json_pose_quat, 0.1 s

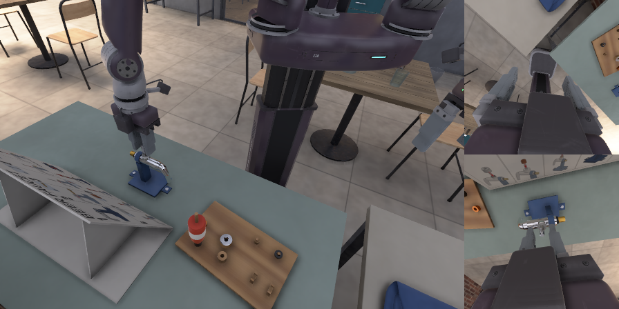R 213 -525 152, 0 0 -100, -57 -82 0, 31. L 406 83 309, 0 0 -100, 0 -100 0, 94. Base. Camera 689 -393 583, -70 15 -70, 14 99 7
{"right": {"position": [0.213, -0.525, 0.152], "rotation": [0.000, -0.955, 0.297, 0.001], "gripper": 0.031}, "left": {"position": [0.406, 0.083, 0.309], "rotation": [0.001, -1.000, 0.000, 0.001], "gripper": 0.094}, "base": [0.000, 0.000, 0.000]}

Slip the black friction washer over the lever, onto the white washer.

{"right": {"position": [0.219, -0.518, 0.186]}, "left": {"rotation": [0.000, -1.000, 0.000, 0.001]}}
